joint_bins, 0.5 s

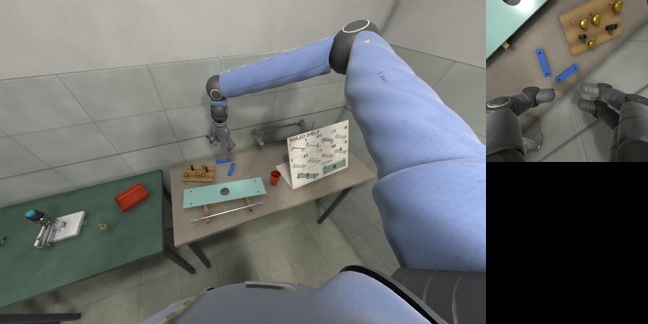R joints 102 18 -113 96 -64 -3 114, 834 13 181, 22 5 -97, 57 80 17, 37, tips 0 -31 159, 15 29 160, -15 29 160. Torso joints 797. Base. Camera 137 -15 791, 67 -9 -74, -14 -99 0

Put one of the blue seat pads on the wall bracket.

110 124 134 110 127 120 188 62 128 128 128 128 128 128 128 128 128 127 128 128 128
